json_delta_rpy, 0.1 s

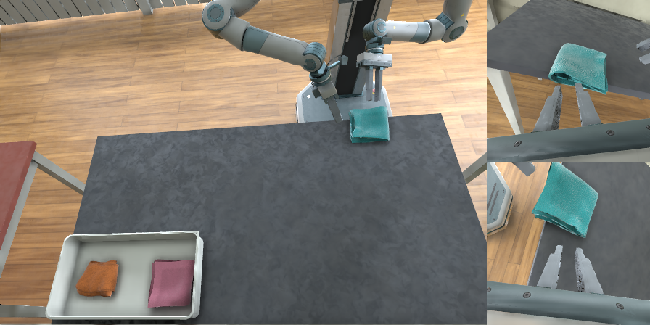R 508 -199 87, 29 37 -88, 93 11 35, 25. L 395 -36 31, 86 -6 -51, 14 -93 34, 26. Base. Camera 1169 -432 1056, -45 -10 -89, 1 99 -12

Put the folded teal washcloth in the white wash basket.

{"right": {"position": {"x": -14.1, "y": -0.6, "z": -2.9}, "rotation": {"roll": 1.7, "pitch": -4.1, "yaw": 0.3}}, "left": {"position": {"x": 0.2, "y": 3.6, "z": -0.7}, "rotation": {"roll": -6.1, "pitch": 0.8, "yaw": 2.8}}}
